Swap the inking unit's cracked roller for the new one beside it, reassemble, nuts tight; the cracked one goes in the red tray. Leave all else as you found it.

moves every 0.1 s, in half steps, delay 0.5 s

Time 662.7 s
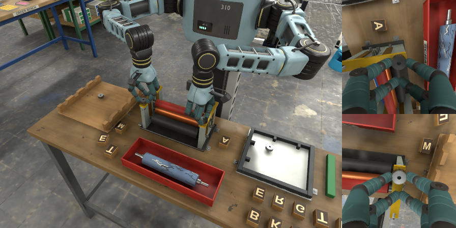C543 R475627411500600500410500543020t518483631i519518631m481506627r481494627e441578479 L521627385500600500433500426019t518517630i519482631m481494627r481505627e596582396

R498498479500642500500e514498484 L521498489500642500500
R493498481500642500500e509498491 L518498487500642500500
R489498483498642501500 L514498484500642500500
R485498488498642501500 L510498479500642500500
R482498491498642501500 L505498479500642500500
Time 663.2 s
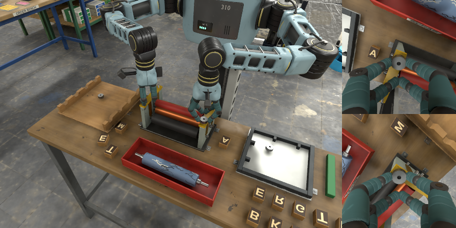C543 R478627408500600500492500600020t518483631i519518631m481506627r481494627e443579475 L525627386500600500402500521019t518517630i519482631m481494627r481505627e601581396

R479498495500642500500 L500498478500642500500
R479498499500642500500 L496498479500642500500
R479498504500642500500 L492498479500642500500
R481498507500636500500 L489498483500634500500
R487498506500596500500 L490498489500596500500
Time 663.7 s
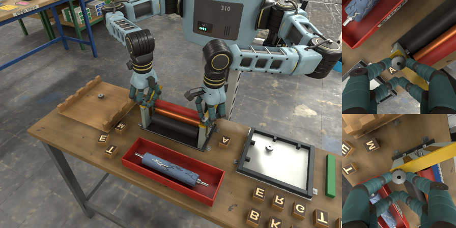C543 R476627403500600500582500557020t518482631i519518631m481506627r481494627e445578473 L529627383500600500469500595019t518517630i519482631m481494627r481505627e604581396

R494498505500552500500
hold
hold
Lt501484494i499525488
Rt500512496i500481492m500491496r500509496 Lt501488496i499520492m500509496r500492496
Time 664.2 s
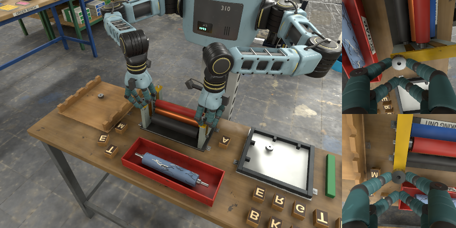C543 R471627403500600500591500458020t518482631i519517631m481506627r481494627e444579475 L528627379500600500566500575019t518518631i519482631m481494627r481505627e602580396

R503498501500496500500t500504499i500493498m500497499r500503499 L501498502500498500500t500496499i500507498m500503499r500497499
R504498500500486500500t500499500i500501500m500501500r500499500 L502498504500486500500t499501500i500499500m500499500r500501500
R510498497500446500500t500497500i500503500m500503500r500497500 L506500508500448500500t499503500i500497500m500497500r500503500
R516500496500404500500t500496500i500505500m500505500r500495500 L512500514500404500500t500504500i500495500m500495500r500505500
R521500496500372500500t500494500i500507500m500512502r500488502 L512500519500374500500t500506500i500494500m500489502r500512502
R522500500500362500500i500504500m500513503r500487503 L509498522500362500500t501505500i500496500m500488503r500513503
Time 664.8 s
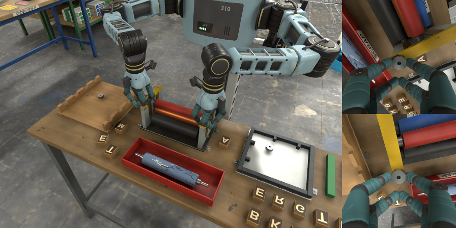C543 R470627404500600500579500438020t518482631i519518631m481506627r481494627e444579475 L527627378500600500581500558020t519518631i519482631m481494627r481506627e601580396

R522498504500358500500t500499500m500511503r500489503 L505498524500358500500t500501500i500498500m500489503r500511503e504498500
R521498510500358500500t500502500m500507502r500493502 L501498524500356500500m500492502r500508502
R519498515500358500500m500504501r500496501 L496500524500356500500
R518498518500358500500r500497501 L492500524500358500500t500499500
R513498521500358500500 L486500521500358500500
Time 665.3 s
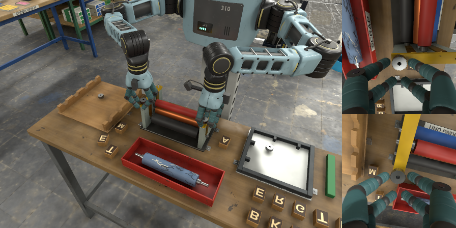C543 R473627402500600500599500489032t518475631i519523631m481514628r481486628e445579474 L529627380500600500539500592032t518524631i519477631m481486628r481514628e603580396

R509500522500358500500m500501500 L484498517500358500500
R504500525499358498500m500501500 L481498512500358500500
R501500524499358498500 L479498508500358500500
R496498524500358500500 L478498505500358500500
R491498522500358500500 L478500500500356500500
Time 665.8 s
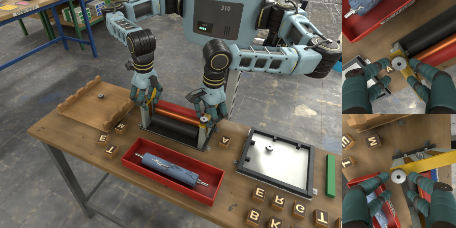C543 R477627404500600500559500581032t518476631i519524631m481523631r481477631e445578474 L528627385500600500439500579032t518524631i519476631m481477631r481523631e604580396

R488498520500358500500 L479500495499358498500
R484498517500358500500 L481500489499358498500
R482500513500358500500 L485498488498358501500
R480500510500358500500 L489498483498358501500
R479500504500358500500 L493498481498358501500
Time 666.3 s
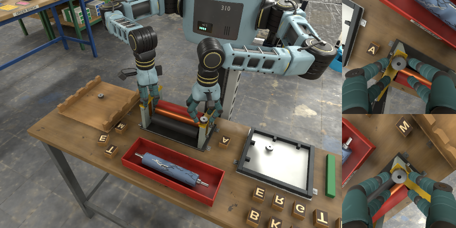C543 R477627409500600500459500591032t518476631i519524631m481524631r481476631e442578476 L524627386500600500401500487032t518524631i519476631m481477631r481523631e600581396

R478498500500358500500 L499500480500358500500
R479498495500356500500 L504500480500358500500
R482498491500356500500e504492494 L508498480500358500500
R484498486500358500500 L511498481500358500500
R489498483500358500500 L514498484500356500500
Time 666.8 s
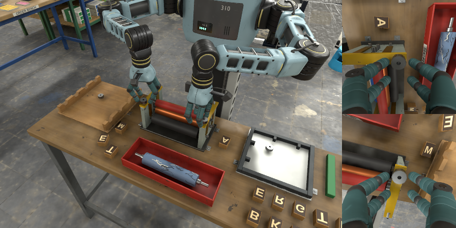C543 R474627412500600500401500510032t518476631i519524631m481524631r481476631e440578480 L520627383500600500462500407032t518524631i519476631m481477631r481523631e595582397

R493498481500358500500 L519500488500356500500
R497500481500364500500 L521500492500364500500
R500500487498404501500 L515498495500404500500
L508498498
R502498499500484500500
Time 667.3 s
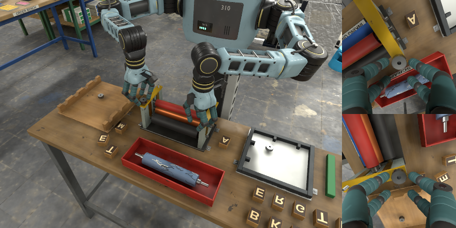C543 R469627410500600500442500419032t518476631i519524631m481524631r481476631e440577480 L521627379500600500562500421032t518524631i519476631m481477631r481523631e595583397

R499498503500496500500
hold
hold
R501500502500502500500t500506500i500494500m500494500r500506500 Lt500495500i500506500m500505500r500495500
Rm500490500 L501498502500502500500m500509500r500491500
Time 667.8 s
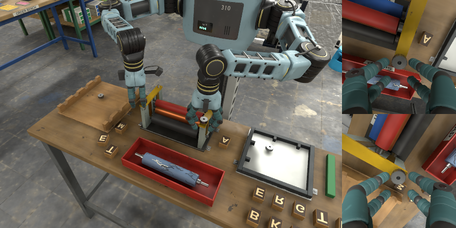C543 R469627407500600500511500401032t518476631i519524631m481524631r481476631e441577478 L524627377500600500599500483032t518524631i519476631m481477631r481523631e597584397

R502498504500504500500t500506500m500495500 Lt500495500m500504500r500496500
R502498504500504500500t500501500i500494500m500495500r500506500 L501498502500504500500t501500500i500506500m500504500r500496500
R501498502500506500500t500504499i500495499m500497499r500505499 L501500502500506500500t500499499i500502499m500501500r500499500
R502500504500514500500t500510496i500485494m500487495r500513495 L499500503500516500500t500493497i500510496m500509497r500491497
R503500510500552500500t500516494i500478490m500480491r500519491 L494500505500552500500t500486495i500518492m500517493r500483493
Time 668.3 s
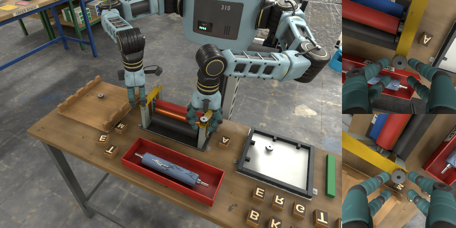C543 R468627407500600500512500401027t518479631i519522631m481521631r481478631e441577478 L524627377500600500599500484028t518522631i519478631m481479631r481522631e597584397

R505498518498594501500t500518492i500476488m500480490r500519490 L487498509498594501500t500483494i500524489m500522490r500478490
R506498521498626501500t500518493i500475489m500486493r500514493 L485498514498626501500m500516492r500484492
R512498523500638500500m500488494r500512494 L485498519500640500500t500484494i500524489
R514498520500642500500 L488498521500642500500
R520498517500644500500 L492498524500642500500
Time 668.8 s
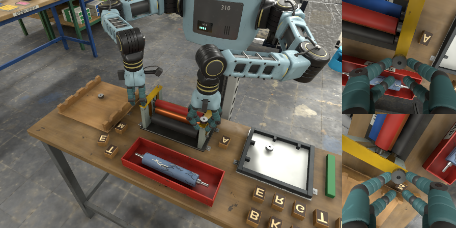C543 R468627407500600500506500400020t518481631i519518631m481510629r481490629e441577478 L523627377500600501597500477021t518519630i519482631m481487630r481513630e597584397

R522498513500644500500e500498500 L499498525500642500500
R524498508500642500500 L504498525500642500500
R524498504500642500500 L507498523500642500500
R524498499500642500500 L511498521500642500500
R524498495500642500500 L516498519500642500500
